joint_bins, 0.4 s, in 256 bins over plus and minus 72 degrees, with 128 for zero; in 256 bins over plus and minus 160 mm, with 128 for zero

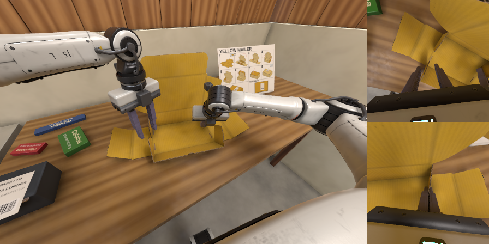R joints 73 53 -76 118 -129 90 -98, 518 -259 22, 49 -16 -86, -33 -94 -1, 2. L joints 108 8 -99 76 -69 90 -83, 469 -4 115, -3 0 -100, 51 -86 -2, 46. Torso joints 254. Base. Head -19 43. Camera 145 -26 429, 70 -24 -68, -33 -94 0

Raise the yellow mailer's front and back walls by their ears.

128 128 128 128 128 128 128 0 139 135 122 150 130 118 209 121 129 128 128 128 128 128
